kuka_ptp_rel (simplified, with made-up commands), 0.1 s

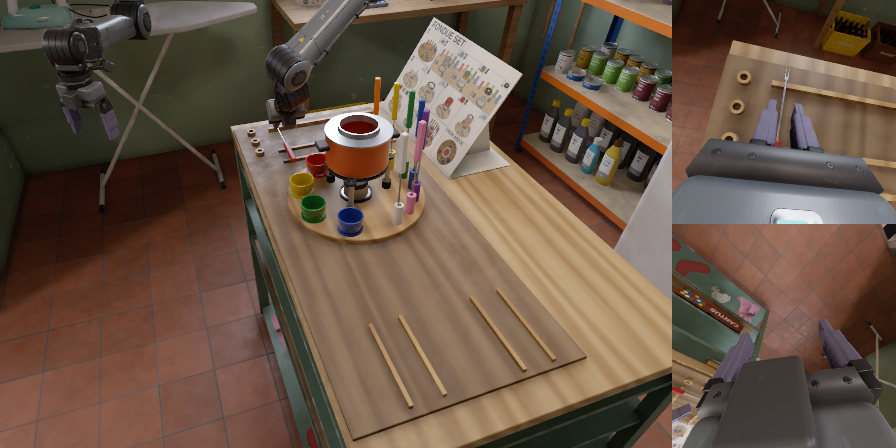R joints 25 -6 -14 79 1 -105 15, 554 -106 124, 0 0 -100, 0 -100 0, 94. L joints 63 54 -99 89 -74 25 158, 293 279 73, -54 -41 -73, -61 79 1, 22. Torso joints 577. Base. Camera 1387 778 735, -72 -22 -65, -30 95 0

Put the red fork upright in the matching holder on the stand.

L: PTP_REL {A1 -0.09, A2 -0.08, A3 -0.03, A4 -0.18, A5 0.05, A6 -0.01, A7 -0.11}
